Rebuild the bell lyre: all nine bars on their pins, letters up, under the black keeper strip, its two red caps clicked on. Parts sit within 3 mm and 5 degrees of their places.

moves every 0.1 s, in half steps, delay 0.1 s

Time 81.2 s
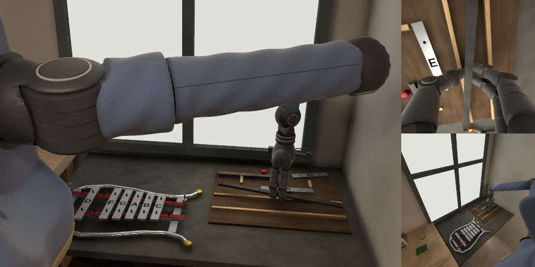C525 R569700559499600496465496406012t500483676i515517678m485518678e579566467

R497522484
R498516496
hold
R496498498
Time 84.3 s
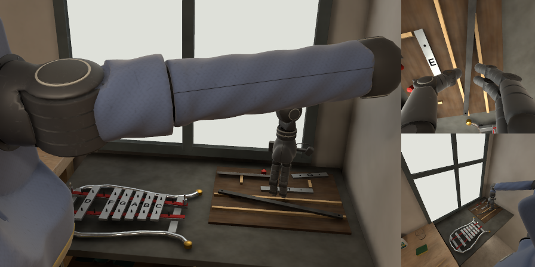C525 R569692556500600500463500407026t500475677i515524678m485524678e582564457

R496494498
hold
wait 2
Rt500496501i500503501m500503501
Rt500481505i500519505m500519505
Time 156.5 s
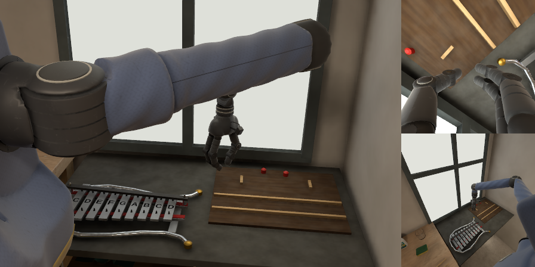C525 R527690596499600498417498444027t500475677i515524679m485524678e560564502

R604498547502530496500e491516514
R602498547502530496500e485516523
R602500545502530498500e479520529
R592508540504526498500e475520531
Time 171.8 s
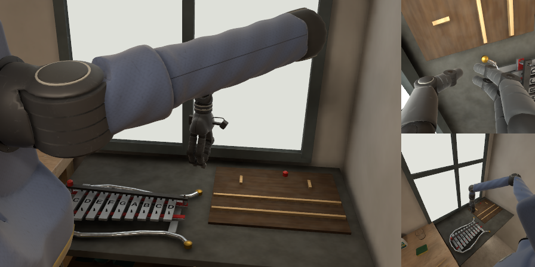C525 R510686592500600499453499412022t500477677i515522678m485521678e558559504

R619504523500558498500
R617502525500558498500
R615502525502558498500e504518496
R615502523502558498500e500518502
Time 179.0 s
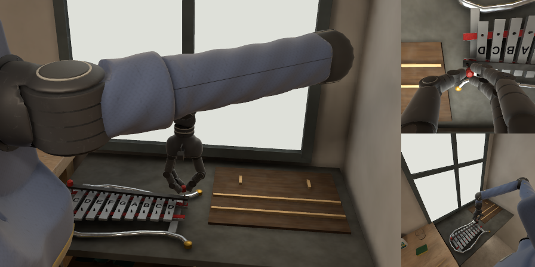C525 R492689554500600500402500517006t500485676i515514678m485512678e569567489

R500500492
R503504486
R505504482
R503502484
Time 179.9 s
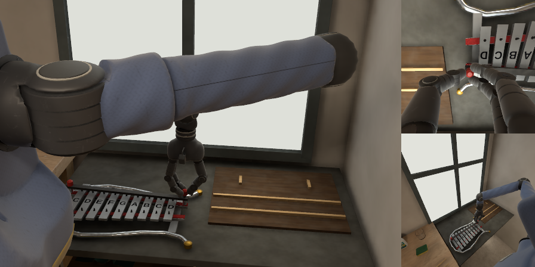C525 R494691551500600500402500517006t500485676i515514678m485512678e571568486

R498498498
R498502498
R498506498
R498508498
R498508500
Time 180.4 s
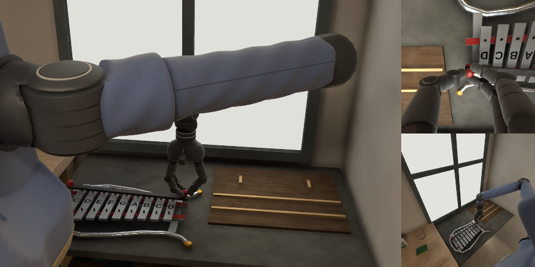C525 R494692551500600500402500517006t500485676i515514678m485512678e571569486

R498506498
R498506498
R498496498
hold
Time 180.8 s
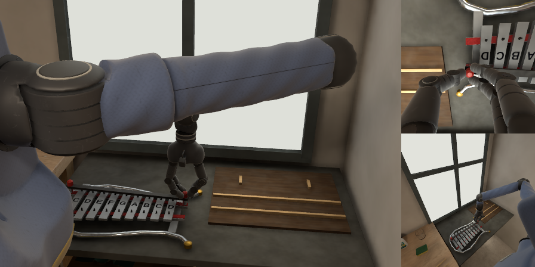C525 R494693551500600500402500517006t500485676i515513677m485512677e571570486

hold
hold
hold
hold
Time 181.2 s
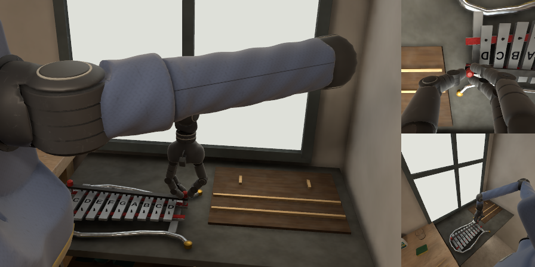C525 R494693551500600500402500517006t500485676i515514677m485512677e571570486

Rt500504499i500496499m500498499
Rt500501500i500499500m500499500
Rt500499500i500501500m500501500
Rt500497500i500503500m500503500
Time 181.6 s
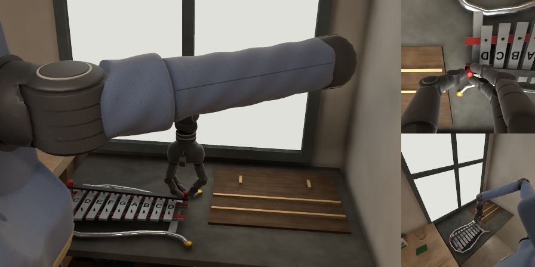C525 R494693551500600500402500517007t500484676i515514678m485512678e571570486

hold
hold
hold
Rm500501500
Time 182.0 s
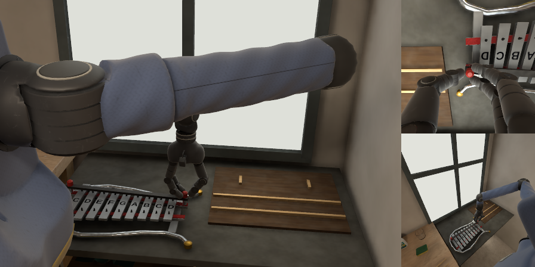C525 R494693551500600500402500517012t500481677i515517678m485515678e571570486

R496494498t500501500
R496486498
R498478498m500501500
R498478498t500499500m500502500
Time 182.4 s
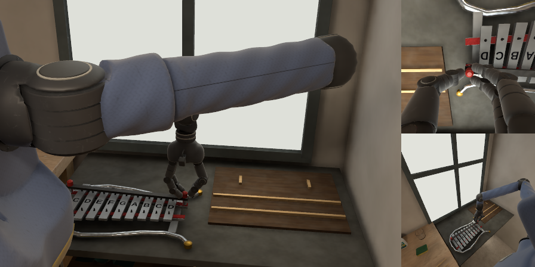C525 R493692551500600500402500517012t500482677i515517678m485516678e571569486

R498484500i500501500
hold
R498496500
hold
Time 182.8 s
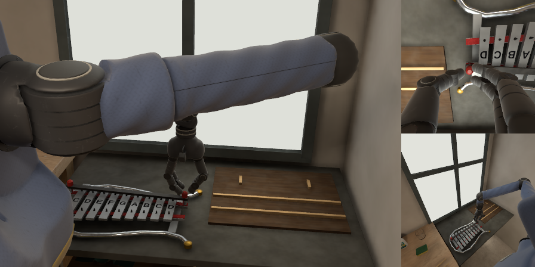C525 R494689551500600500402500517014t500481677i515517678m485517678e571568486

hold
Rt500505500i500495500m500496500
hold
Rt500505500
Rt500505500i500495500m500496500
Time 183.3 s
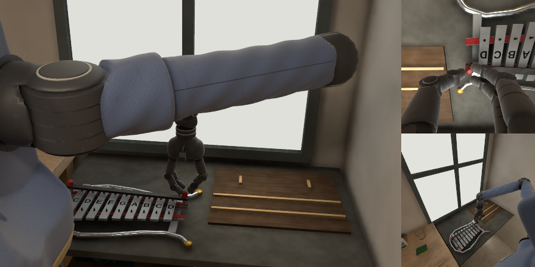C525 R494689551500600500402500517007t500485677i515514678m485515678e571568486

Rt500505500i500495500m500496500
Rt500505500i500495500m500496500
R498502498t500504500i500496500m500496500
R498508498i500497500m500496500
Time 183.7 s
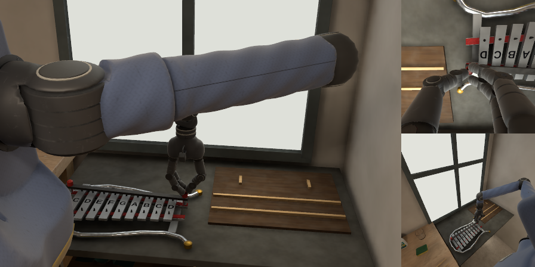C525 R494689551500600500402500517000t500490677i515509678m485510678e571568486

R498512498t500504498i500497499m500497499
R498512498t500504498i500496498
R498514498i500497498
R498514500
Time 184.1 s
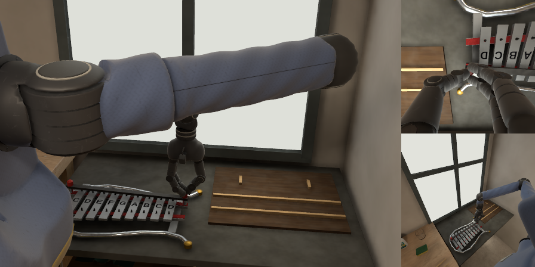C525 R494691551500600500402500517000t500492676i515508678m485510678e571569486

R498514500
R498516500
hold
R498516500
hold
R498518500
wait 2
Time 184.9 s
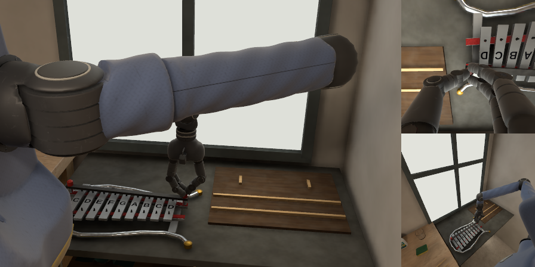C525 R494691551500600500401500517000t500492675i515508677m485510677e571570486

R496512500t500501500i500498500m500499500
R496504500t500493501i500506501m500506500
R496492500t500483502i500515501m500514501
R496476500t500479502i500519501m500518501
R498460498t500483501i500518501m500515501e502470492
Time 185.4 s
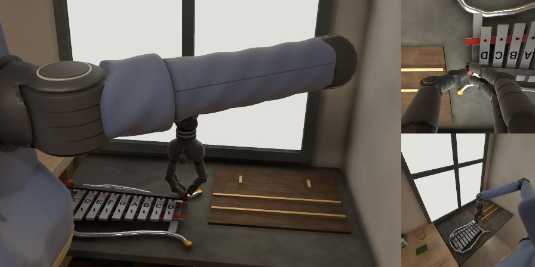C525 R494690551500600500402500517011t500483676i515515678m485517678e571570486

R500450494t500492500i500509500m500508500e502452490
R511436488m500503500e509452476
R525422483e520462455
R543420472e525472439
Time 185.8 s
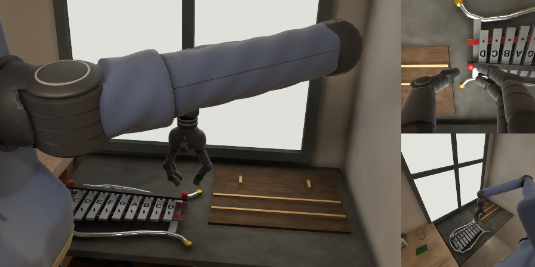C525 R495679550500600500402500517035t500471677i515528678m485528678e572561484

R554426466e531476425
R551438468e525466431
R541452474e514456447
R529462483e506462466
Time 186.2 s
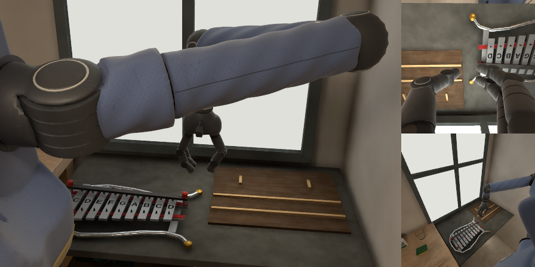C525 R506665543500600501402500517035t500471677i515528678m485528678e577554469

R519474487e505476474
R508486492
hold
R498498498
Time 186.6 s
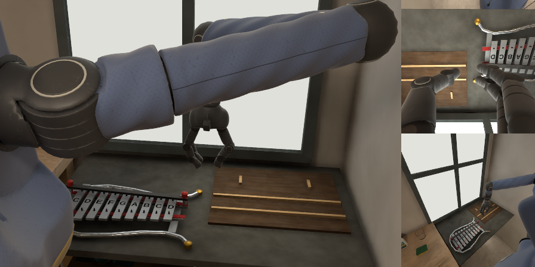C525 R510661541500600500402500517035t500471677i515528678m485528678e578548463

hold
hold
hold
hold
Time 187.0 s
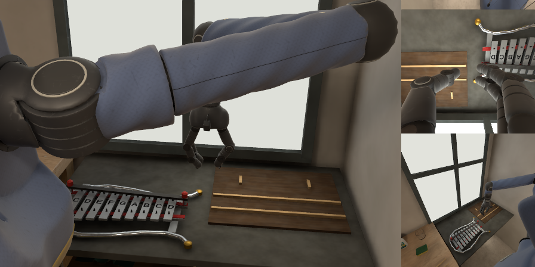C525 R510661541500600500402500517035t500471677i515528678m485528678e578548463

hold
hold
hold
hold
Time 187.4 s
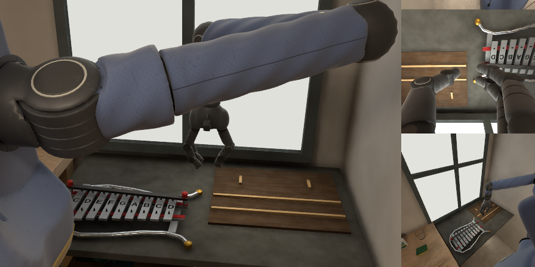C525 R510661541500600500402500517035t500471677i515528678m485528678e578548464

done
